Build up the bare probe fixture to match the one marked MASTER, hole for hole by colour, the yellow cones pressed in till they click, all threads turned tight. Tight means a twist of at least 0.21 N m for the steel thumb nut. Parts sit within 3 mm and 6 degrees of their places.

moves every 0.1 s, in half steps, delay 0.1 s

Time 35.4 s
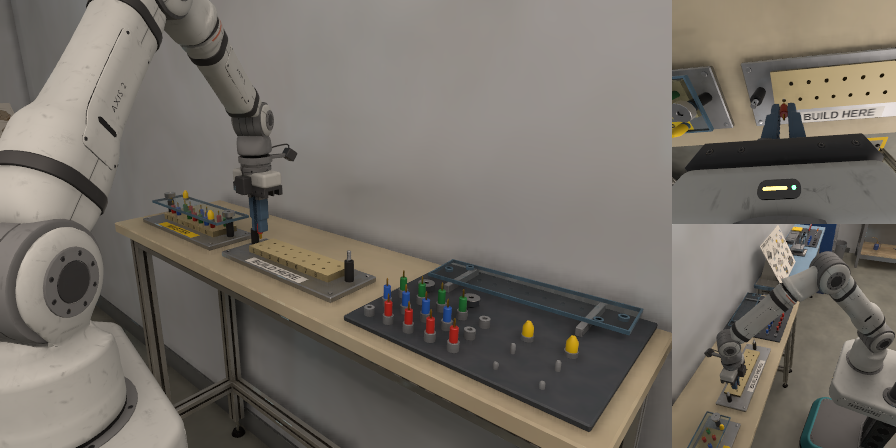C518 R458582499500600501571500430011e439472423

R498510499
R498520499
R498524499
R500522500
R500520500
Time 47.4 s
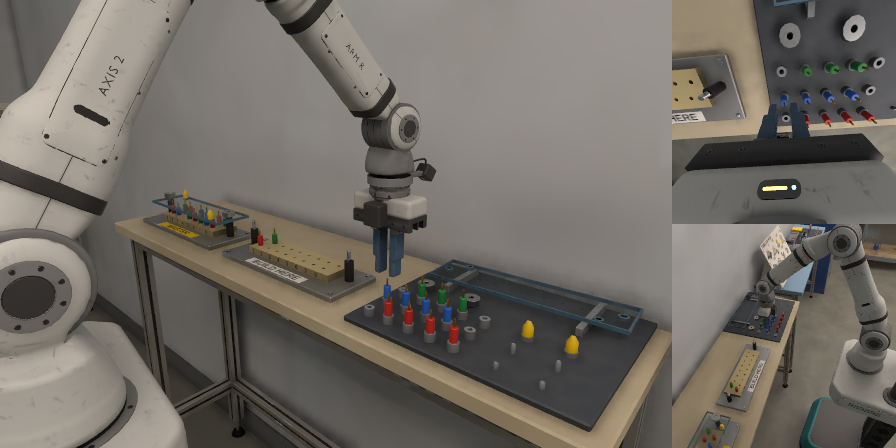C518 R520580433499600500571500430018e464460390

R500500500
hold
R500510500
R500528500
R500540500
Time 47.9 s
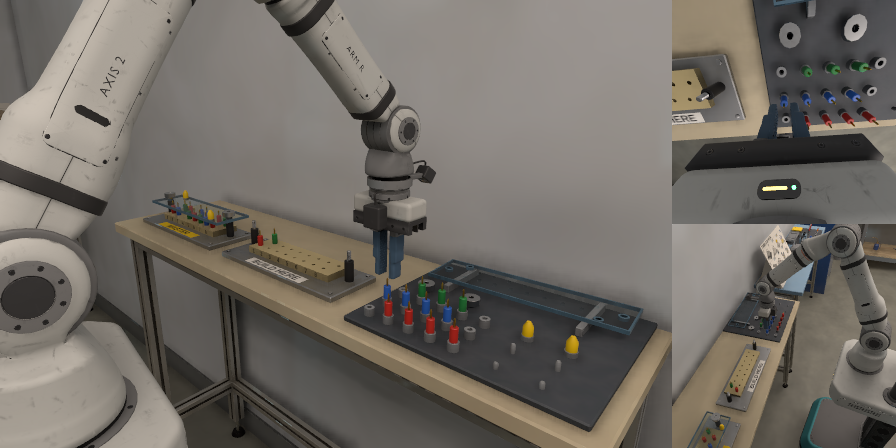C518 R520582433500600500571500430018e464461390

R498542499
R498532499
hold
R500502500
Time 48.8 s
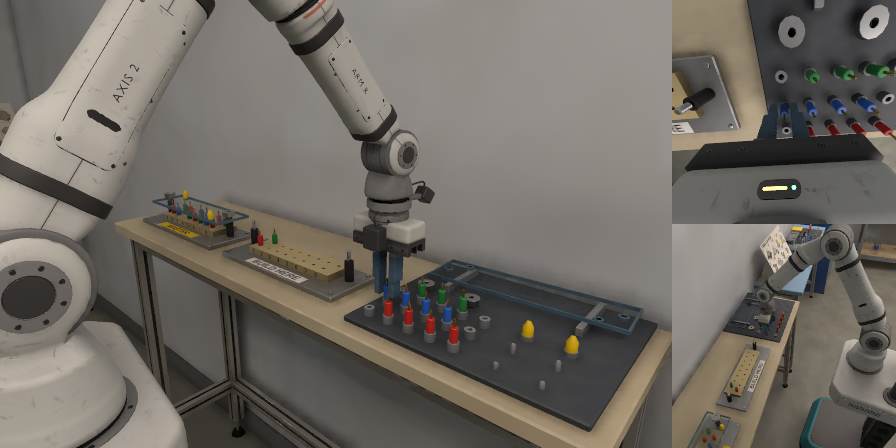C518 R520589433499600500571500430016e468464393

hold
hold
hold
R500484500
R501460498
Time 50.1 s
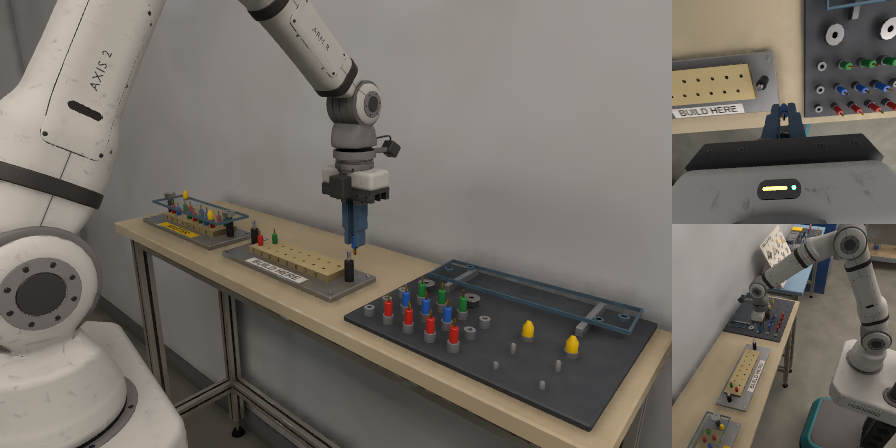C518 R505572449500600499571500430011e455458393

R428500576
R428500576
R428500576
R428498576
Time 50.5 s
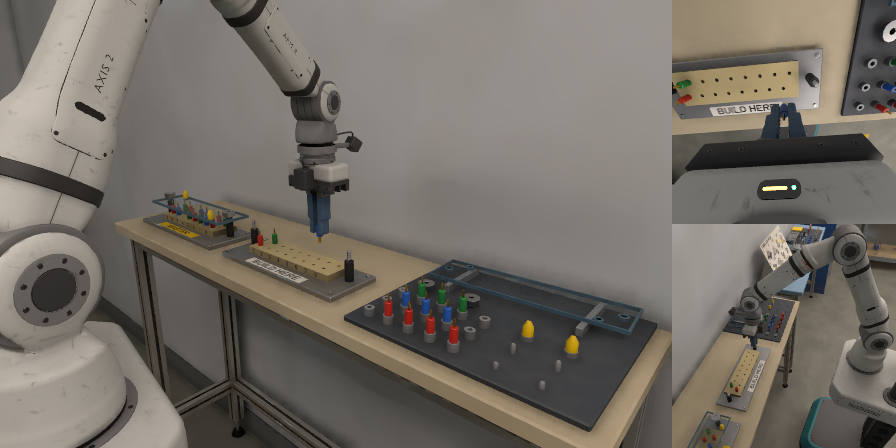C518 R490572465500600500571500430011e449459400

R428500576
R429500574
R429506574
R432514571
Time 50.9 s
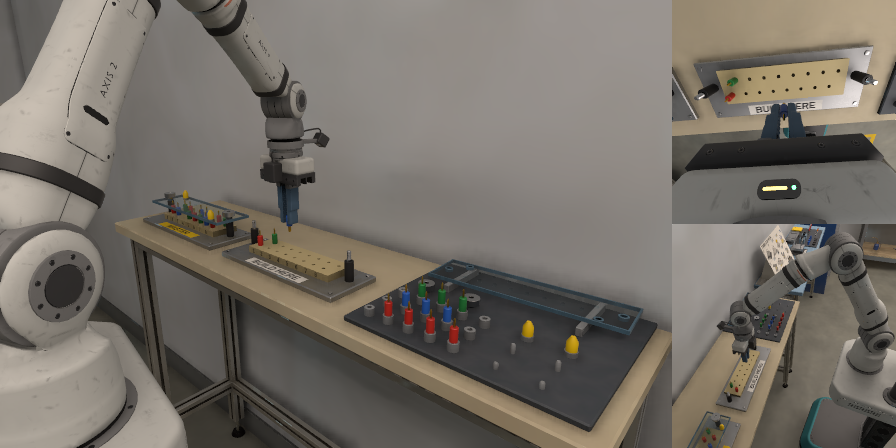C518 R474572482500600500571500430011e444463409

R448530555
R472548531
R490546512
R499528502
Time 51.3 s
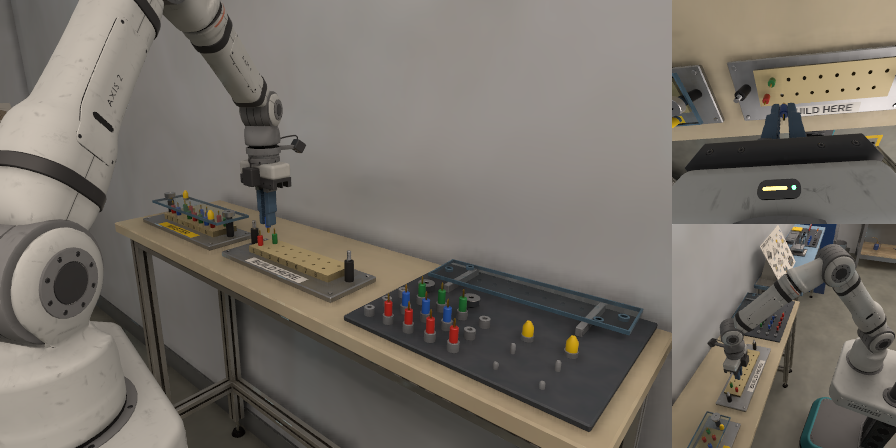C518 R463578493500600500571500430011e441468418

R501510498
R501502498
hold
hold
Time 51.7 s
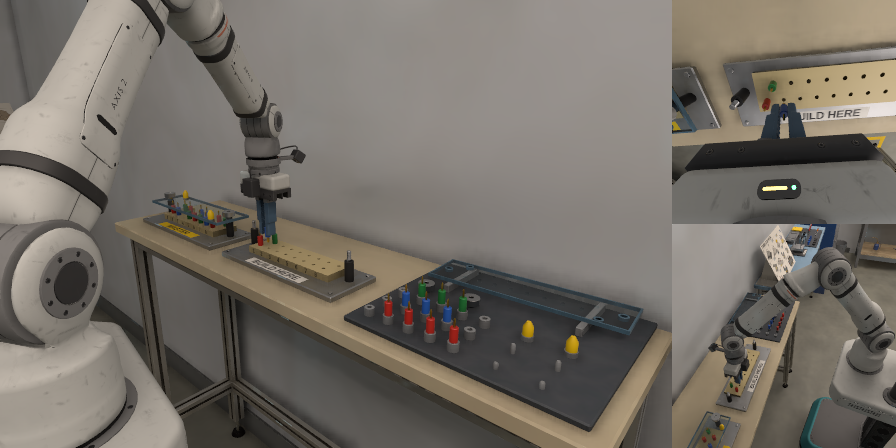C518 R463582494500600500571500430011e441470420

R500508500
R500518500
R502522501
R500520500
R500520500
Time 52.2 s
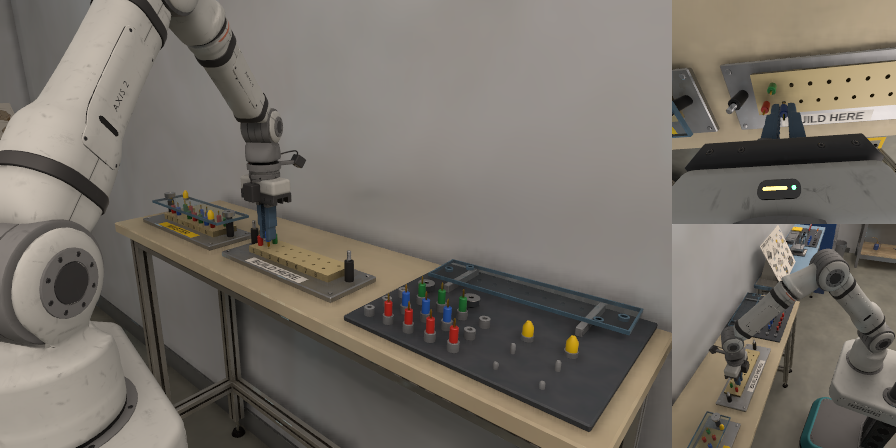C518 R463585494500600500571500430011e442471421

R500520500
R500514500
hold
hold
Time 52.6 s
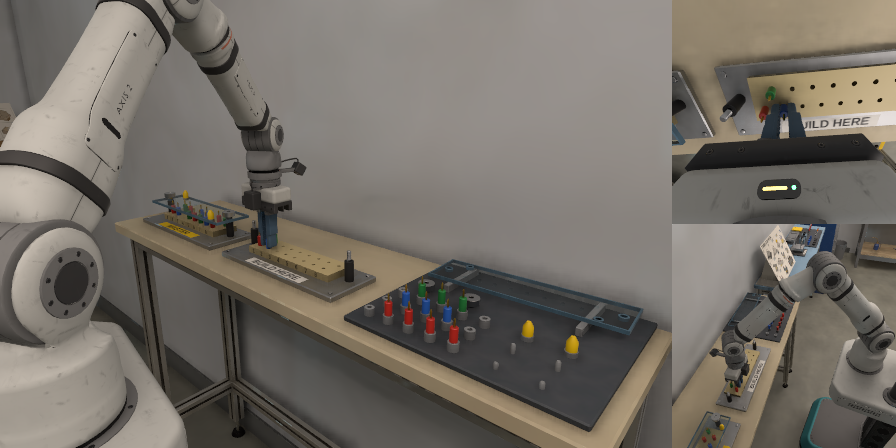C518 R463589494500600500571500430011e442472423

R500502500500500500510
R500502500500500500507
hold
hold
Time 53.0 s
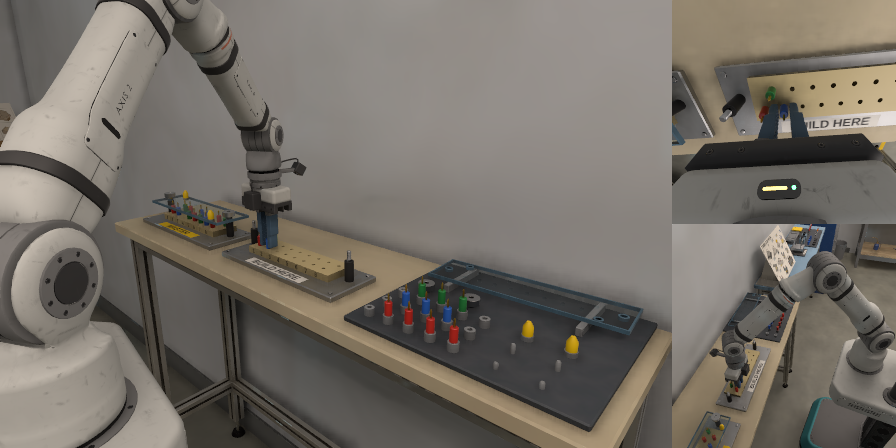C518 R463589494500600500571500430020e442473423

R500484500
R498456499
R508438488
R522432469
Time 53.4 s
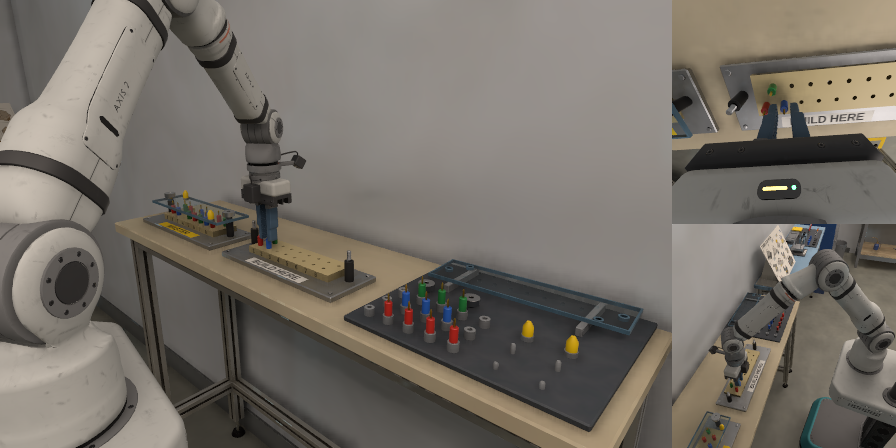C518 R463583494500600500571500430018e442471421

R540448445
R555476425
R564494415
R564500413
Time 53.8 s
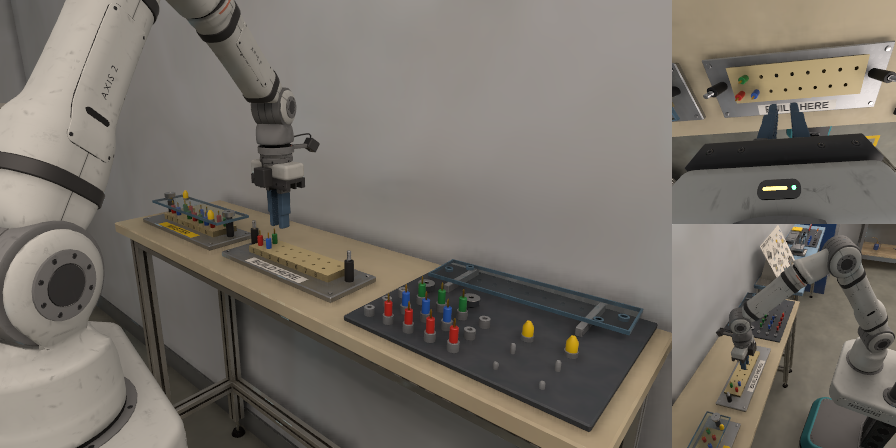C518 R473575481500600501571501430018e443463410

R564500413
R564500413
R564500413
R564500413
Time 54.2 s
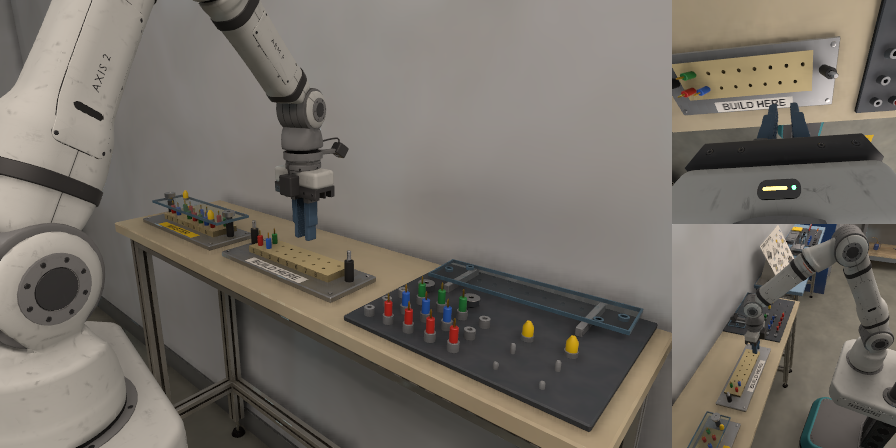C518 R487575462499600501571501430018e448459400

R564500413
R566498414
R564500413
R564500413
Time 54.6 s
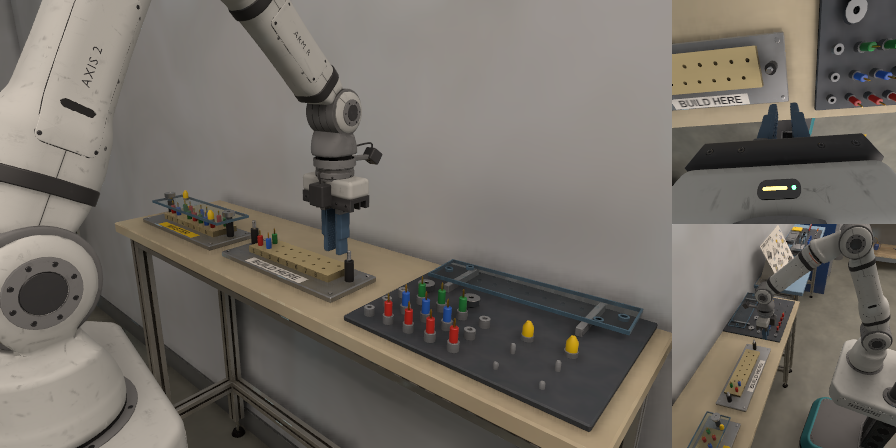C518 R501575443499600501571501430018e452456391

R566498414499500498500
R567500412
R557508423
R542522446498500499500
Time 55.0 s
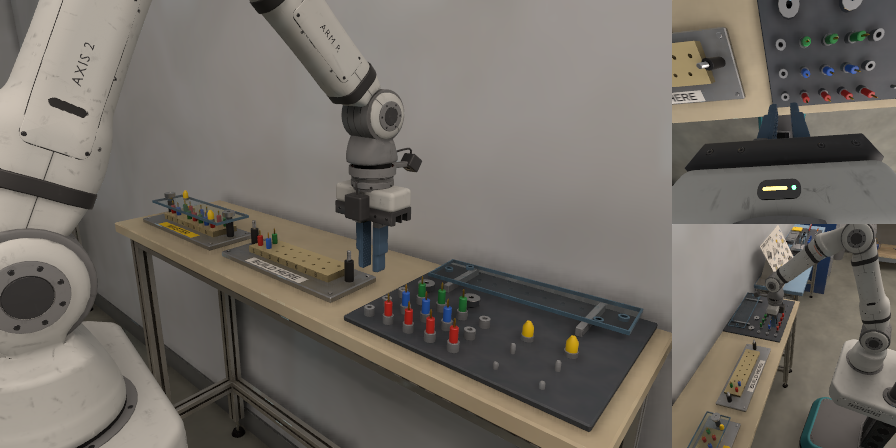C518 R515575424500600501571501430018e456455383

R524526470
R510518486
R503508497
hold
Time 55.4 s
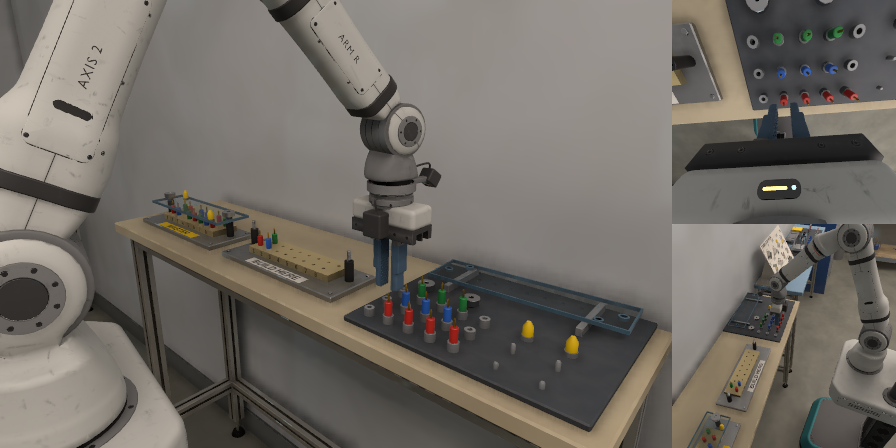C518 R519579418500600500571500430018e461457382

hold
hold
hold
R498520499
R498538499
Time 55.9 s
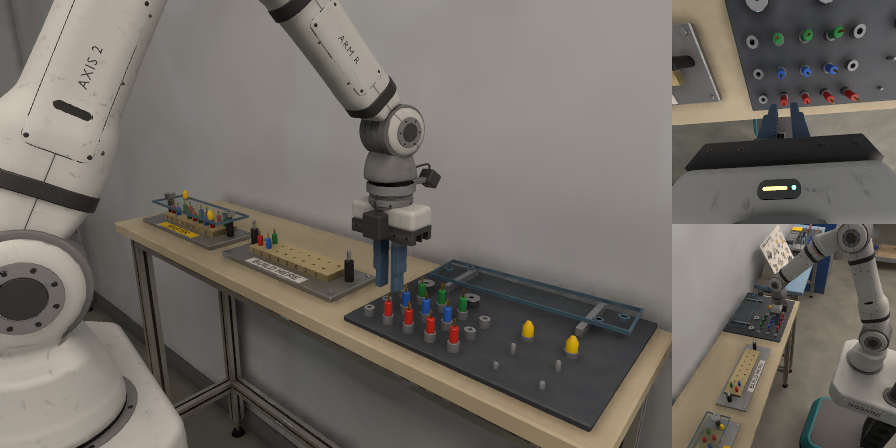C518 R519579418500600500571500430018e461457382

R498546499
R498540499
R498524499
hold
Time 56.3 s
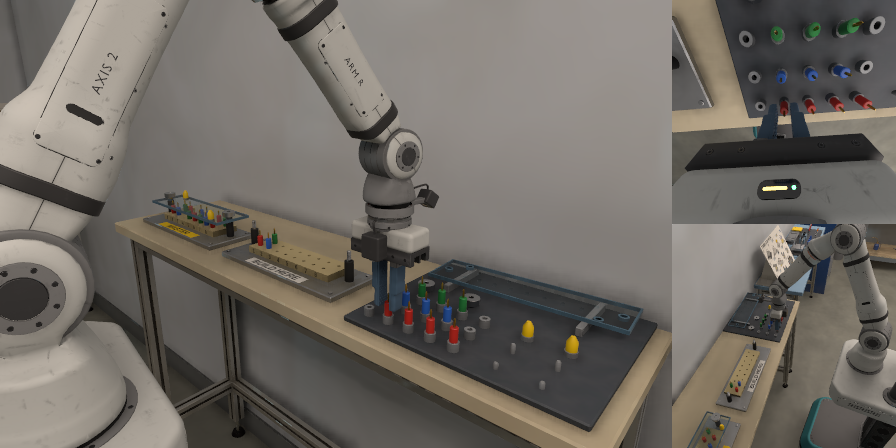C518 R519587418500600500571500430018e466460385

R500500500
hold
R500500500500500500482
hold
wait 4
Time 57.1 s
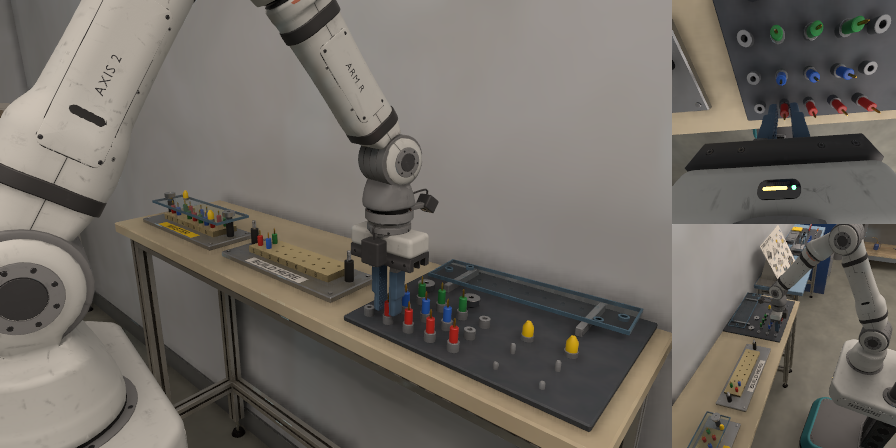C518 R519589418500600500571500430018e466460385

hold
hold
R500494500
R500468500
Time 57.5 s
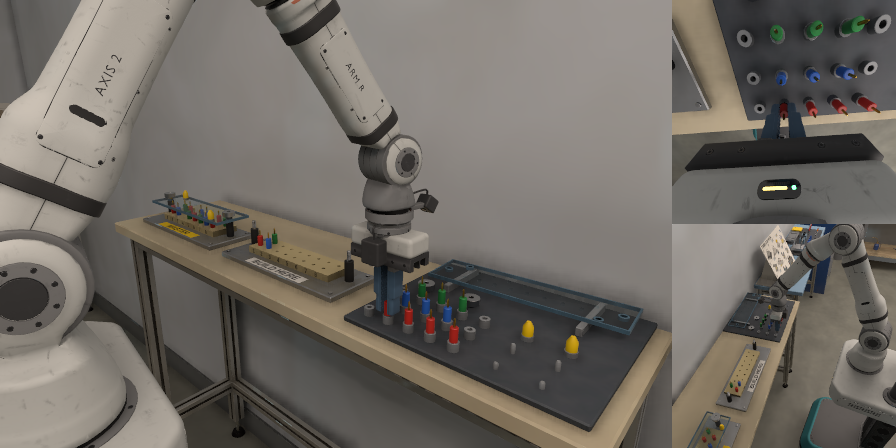C518 R519589418500600500571500430011e466460385

R499440502
R488422517
R476424539
R459452565
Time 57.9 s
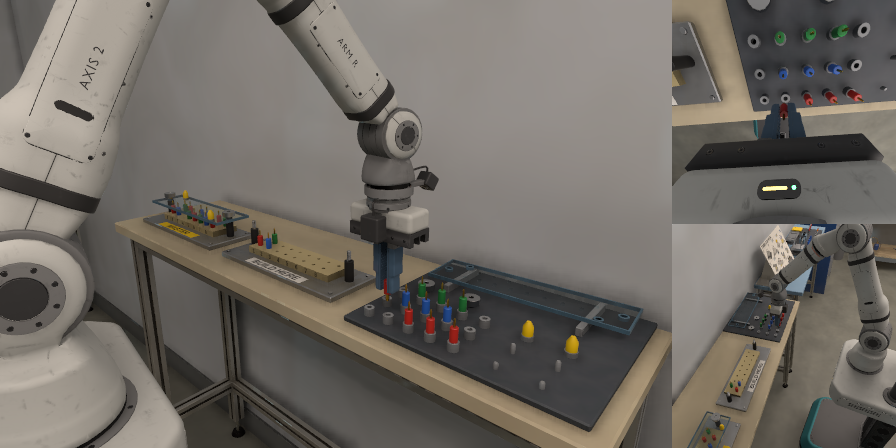C518 R518578420500600500571500430011e460456382

R447482584
R441498595
R441500597
R439502596
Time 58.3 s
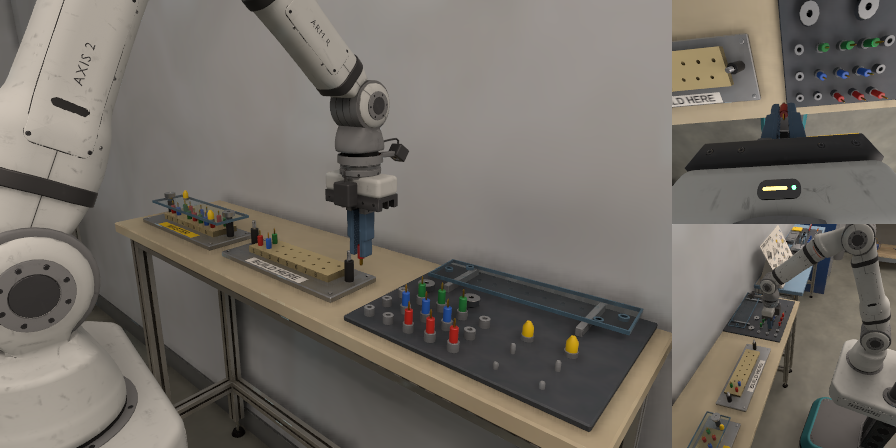C518 R508572437500600499571499430011e453455386

R439502596
R441502597
R441500595
R441500595
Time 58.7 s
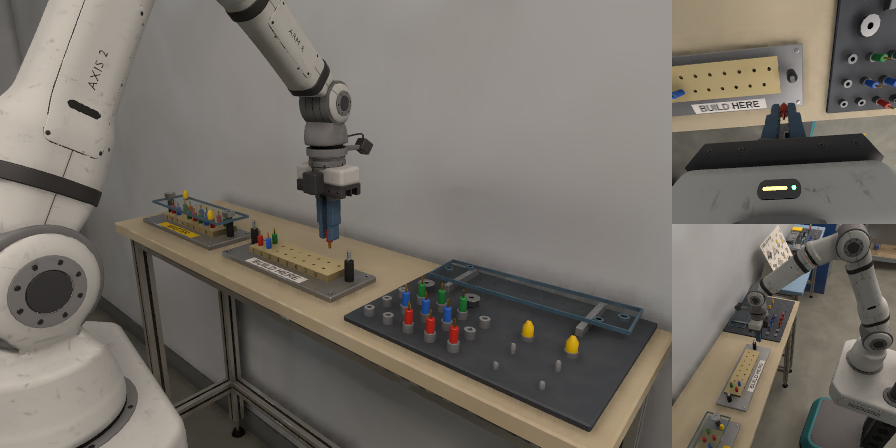C518 R495572457500600499571499430011e450458396

R440500594
R439500596
R441502595
R442508593
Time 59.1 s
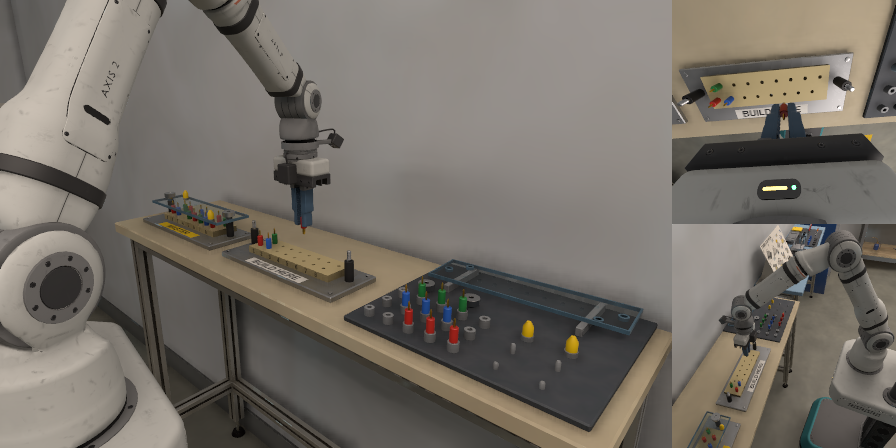C518 R482572478500600499571499430011e447463407

R446518586
R463538558
R484554526
R498542508
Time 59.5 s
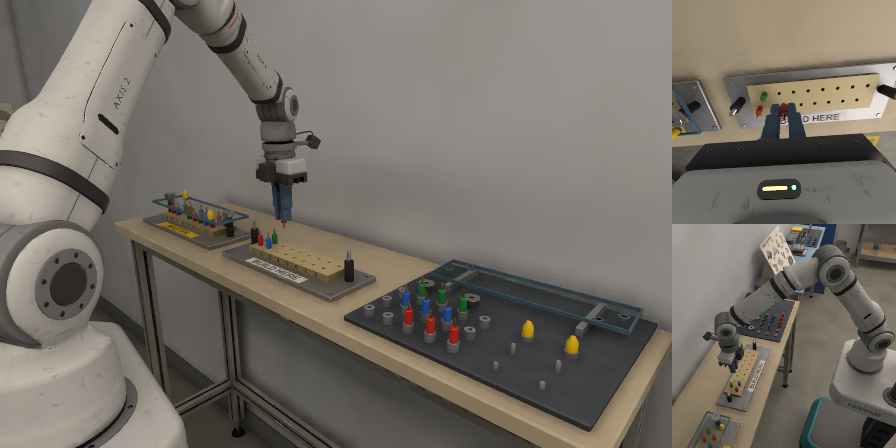C518 R471576495500600499571499430011e444470419

R500520500
hold
hold
hold
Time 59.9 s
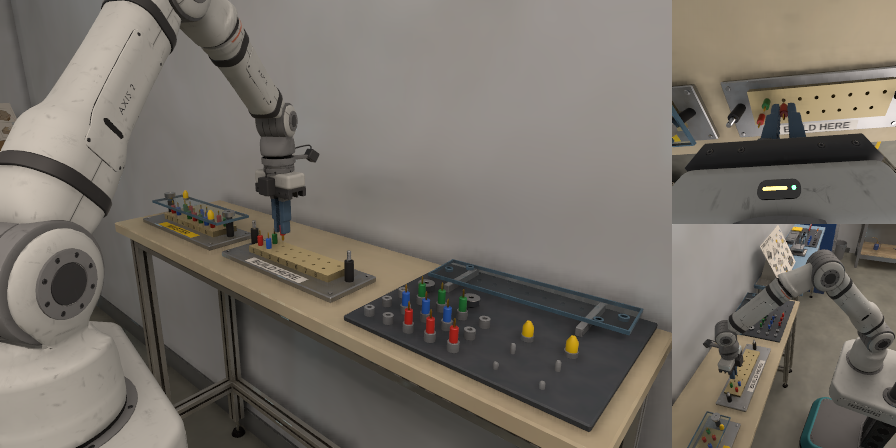C518 R470582496500600500571500430011e445472422

R500508500
R498518499
R498522501
R500522500
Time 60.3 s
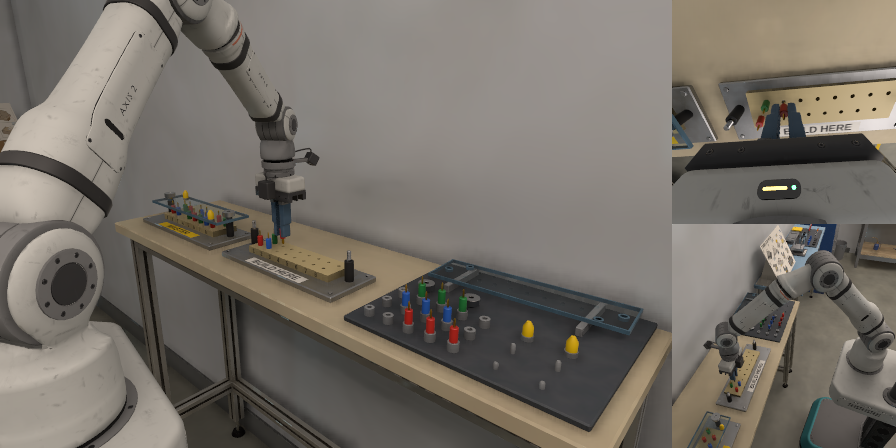C518 R470585496500600500571500430011e445473423

R500520500
R500520500
R500512500
hold
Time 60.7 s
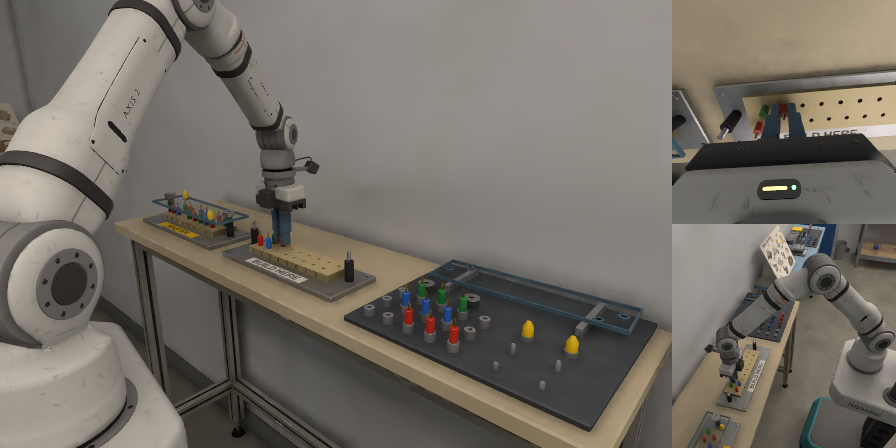C518 R470589496500600500571500430011e446475425

hold
R500502500500500500510
R500502500500500500507
hold
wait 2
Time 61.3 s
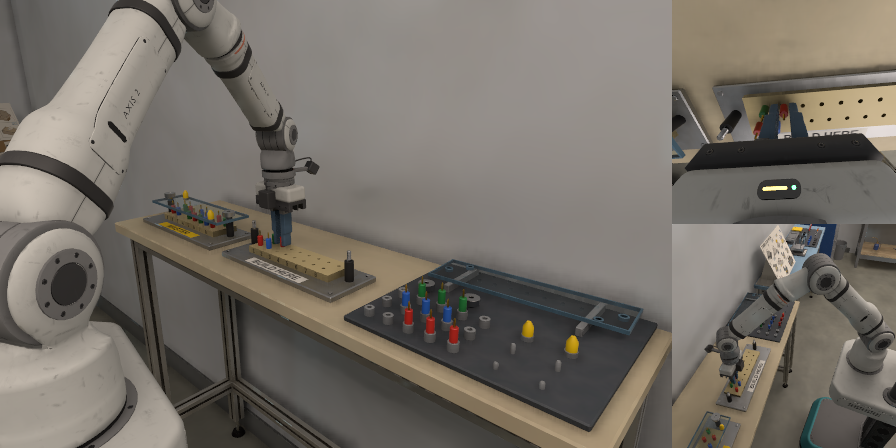C518 R470589496500600500571500430018e446475425

hold
R500486500
R500460500
R509438490
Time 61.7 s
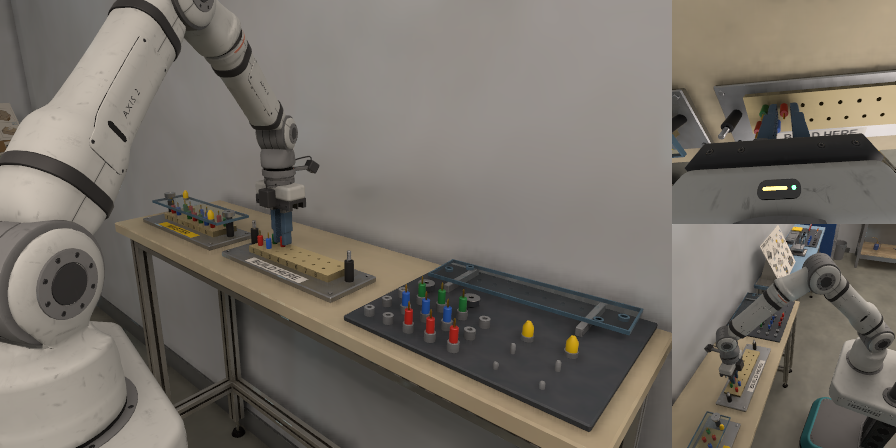C518 R470587496500600500571500430018e446475424

R524430476
R543448457
R561476439
R574494431
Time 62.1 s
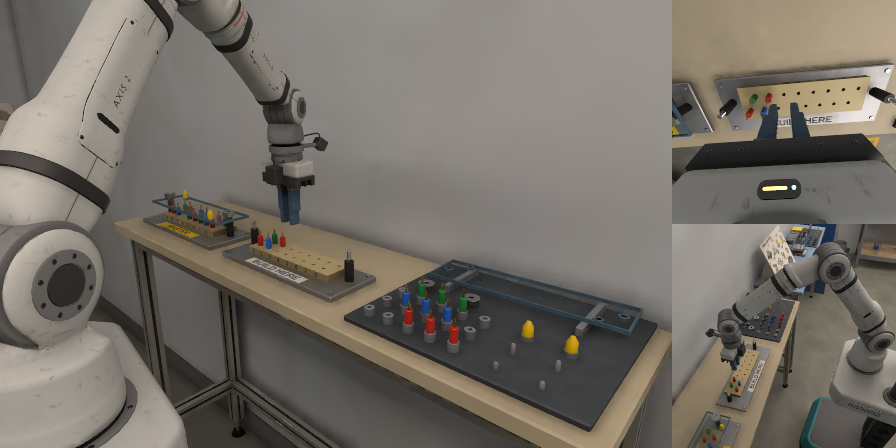C518 R477575490500600500571500430018e446468417

R576500429
R575500427
R575500427
R575500427
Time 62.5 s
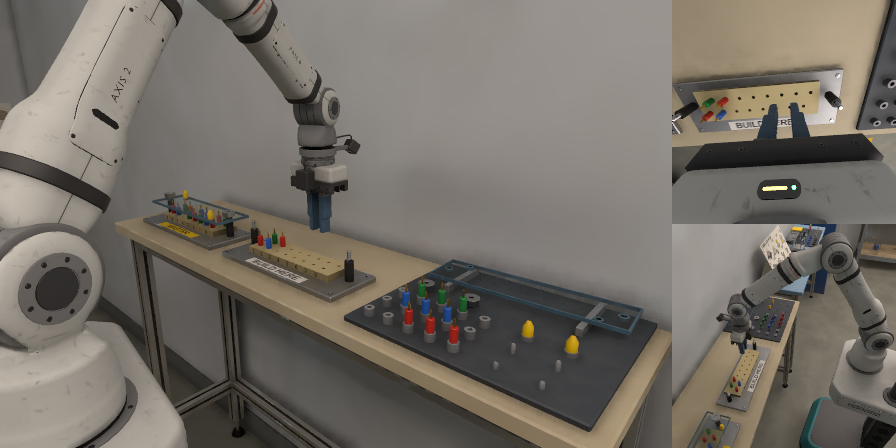C518 R493575474500600500571500430018e452465408

R574500429
R574500429
R576500429
R575500427
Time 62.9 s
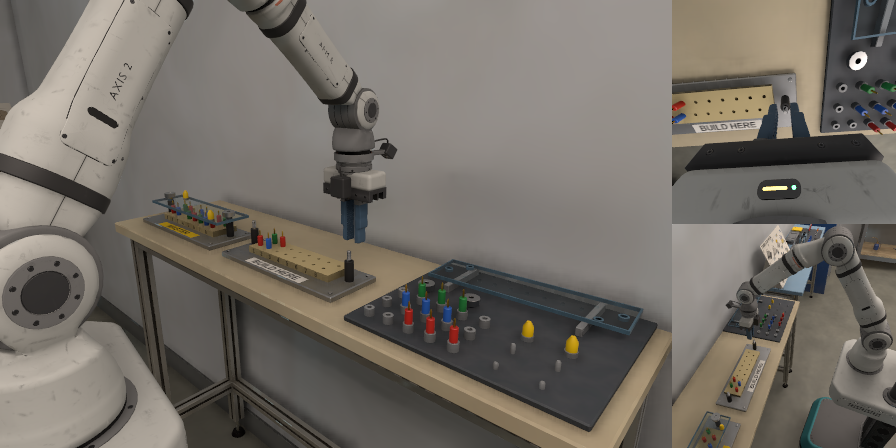C518 R510575458500600501571501430018e459463401

R575498427
R574498429
R574500429
R565508438
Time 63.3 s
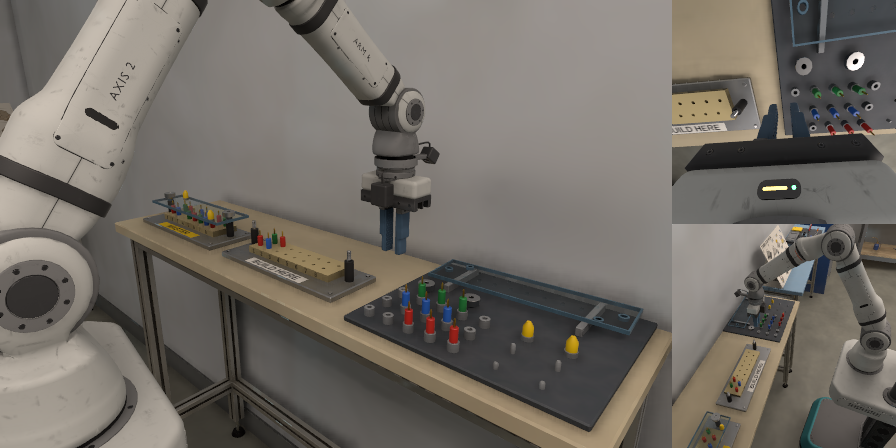C518 R526575443500600501571501430018e465463394

R547522456498500499500
R527526475
R511518491
R501508498
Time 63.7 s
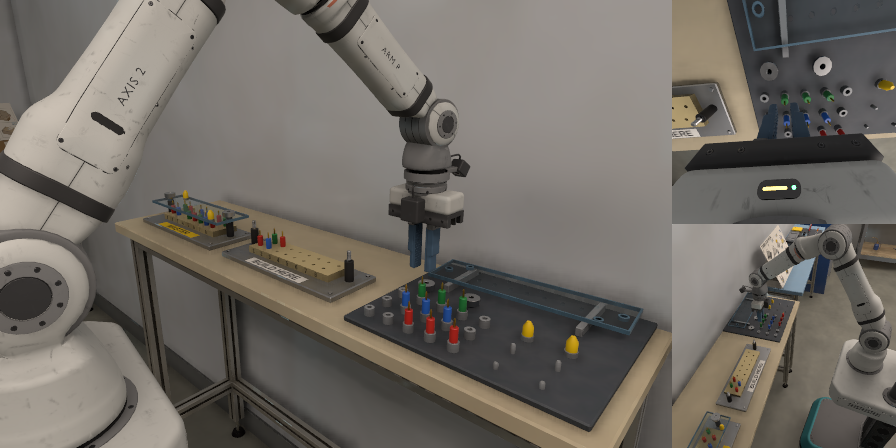C518 R535579434500600500571500430018e472465392

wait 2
R500500500
hold
R500510500
R499528498
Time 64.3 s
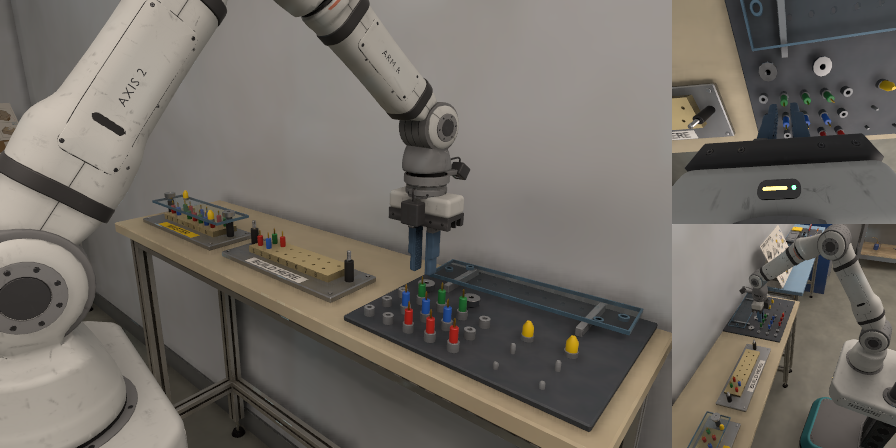C518 R535580434500600500571500430018e472466392

R499540498
R500542500
R500532500
R498516499
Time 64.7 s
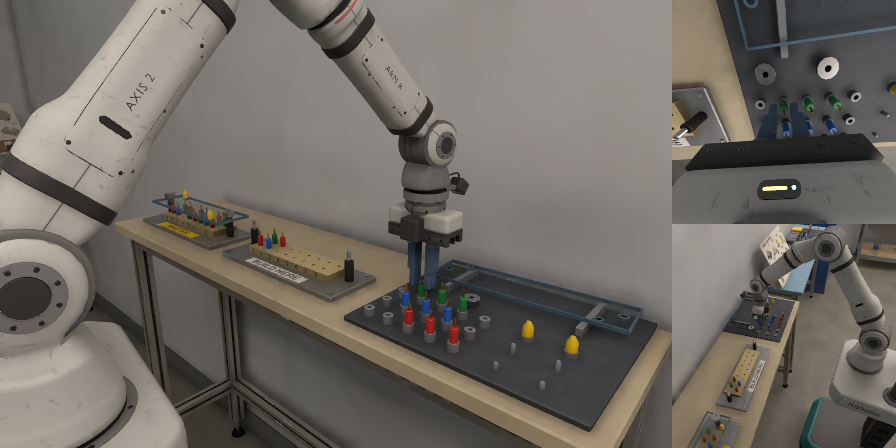C518 R535587434500600500571500430018e475468394

hold
hold
hold
R500500500500500500482
hold
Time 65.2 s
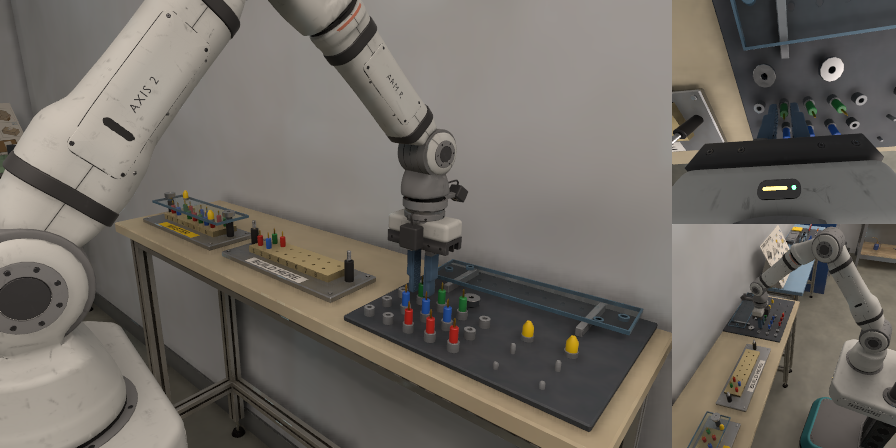C518 R534589434500600500571500430018e476469394

hold
R500498500
hold
hold
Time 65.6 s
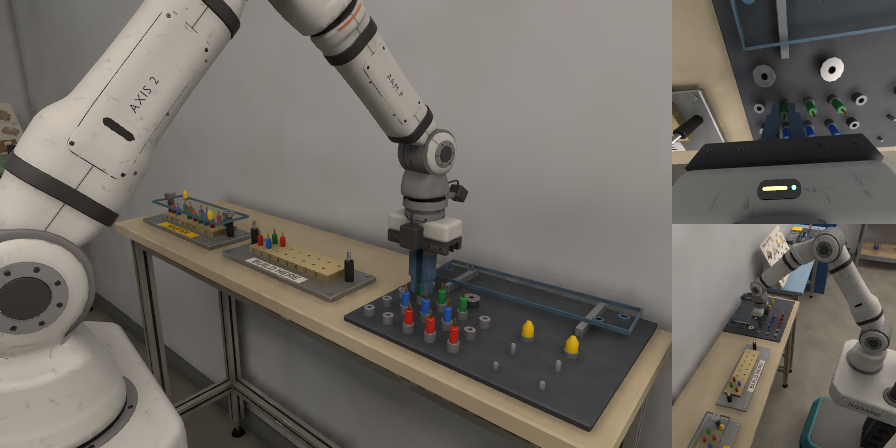C518 R534589434500600500571500430011e476469394

R500484500
R500456500
R492430506
R476416518
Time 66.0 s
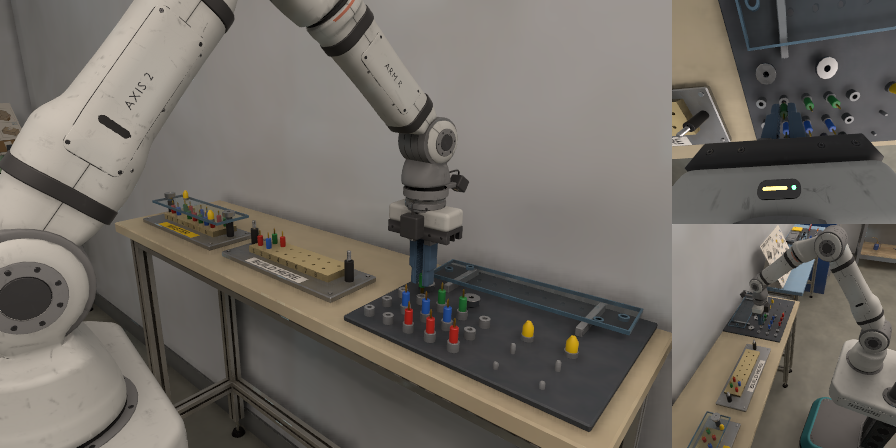C518 R534583434500600500571500430011e474467393

R453432538
R430466556
R416492568
R413500572
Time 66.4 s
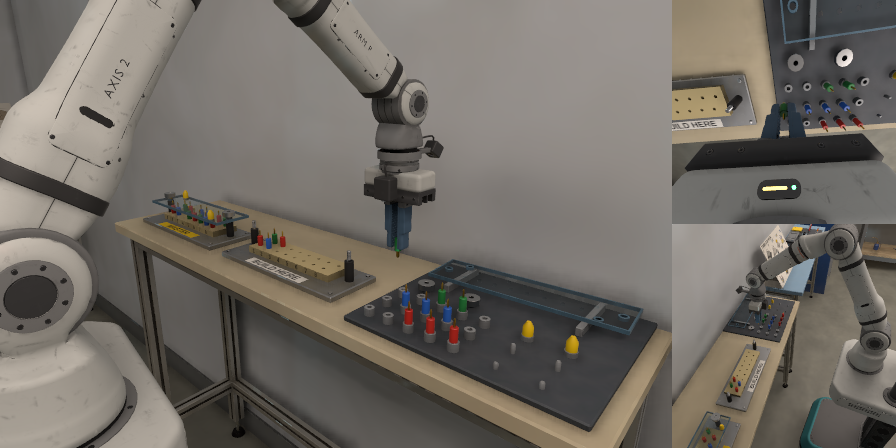C518 R523572444500600500571499430011e464462392

R412500569
R414498570
R413500572
R413500572
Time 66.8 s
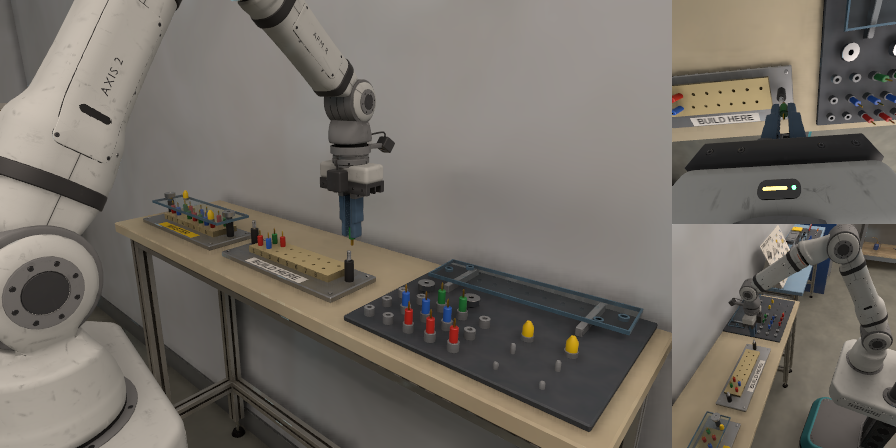C518 R504572459500600499571499430011e456461398

R412500569
R412498569
R414504570
R416512568
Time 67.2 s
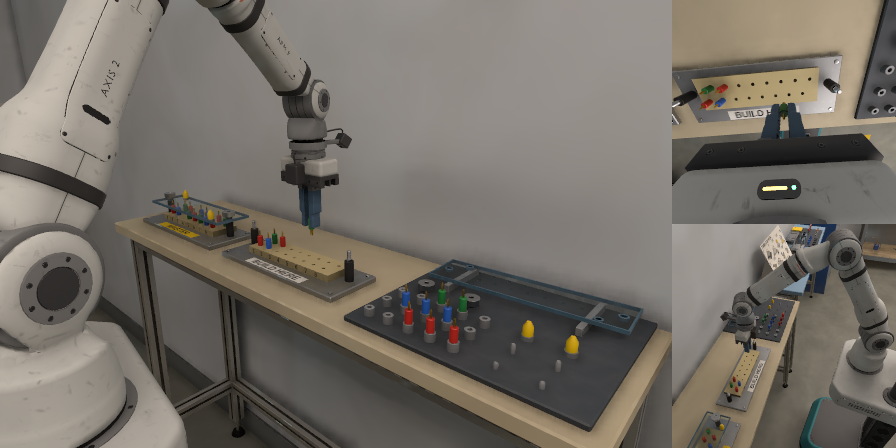C518 R485572474500600499571499430011e449461404

R435528555
R463550531
R488550511
R498530501
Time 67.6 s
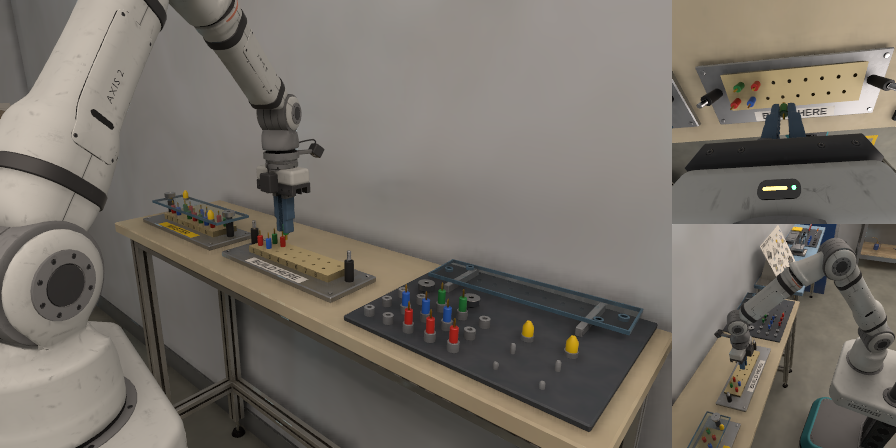C518 R473580484500600499571499430011e445465413

R498510499502500501500
hold
hold
hold
hold
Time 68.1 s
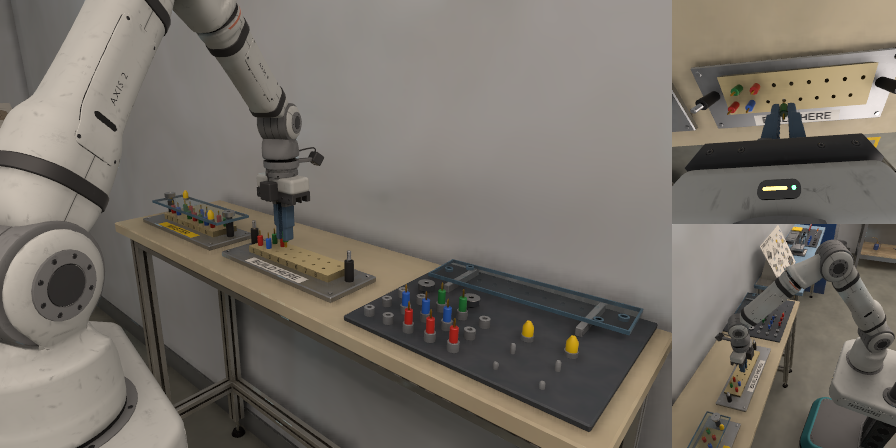C518 R473582484500600500571500430011e446467415

R499510498
R499522498
R499524498
R500520500
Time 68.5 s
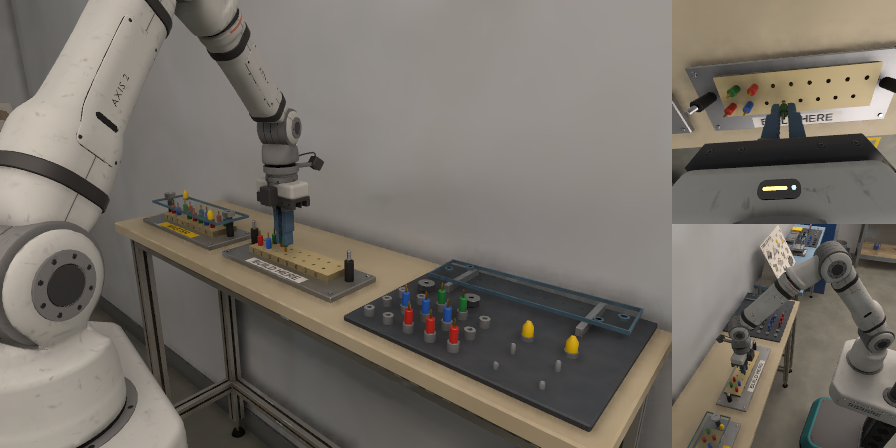C518 R473585484500600500571500430011e446468415

R500520500
R500520500
R500514500
hold
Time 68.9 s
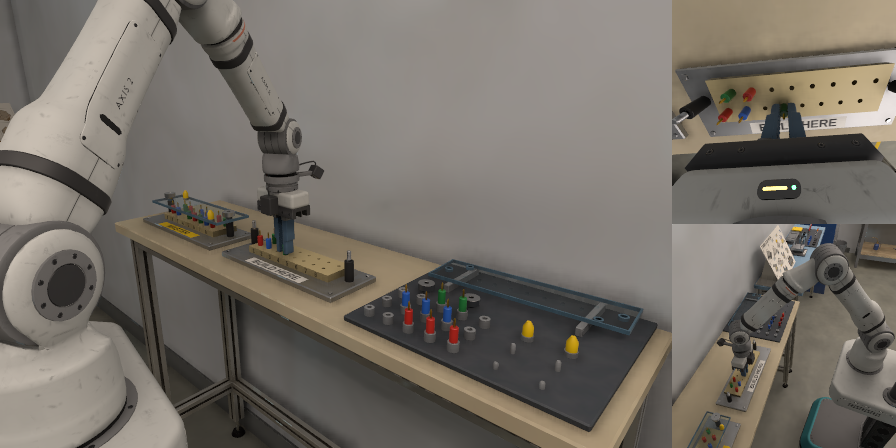C518 R473589484500600500571500430011e447469418

hold
R500504500500500500510
R500504500500500500507
hold
hold
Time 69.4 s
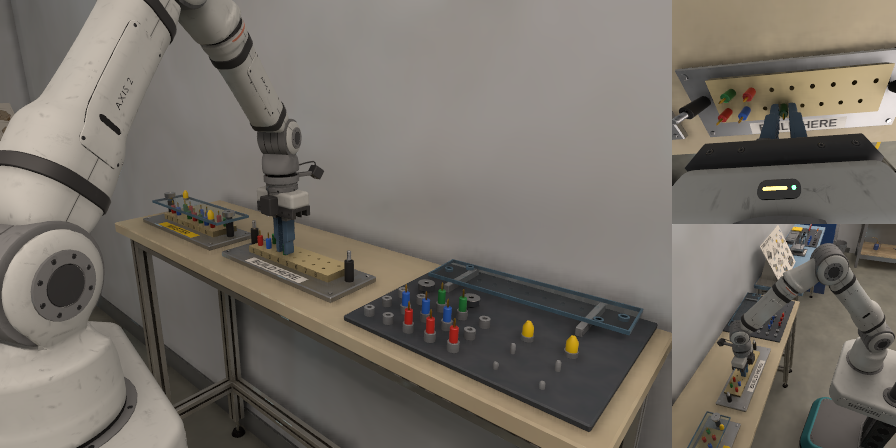C518 R473589484500600500571500430017e447469418

hold
hold
R500484500
R500458500
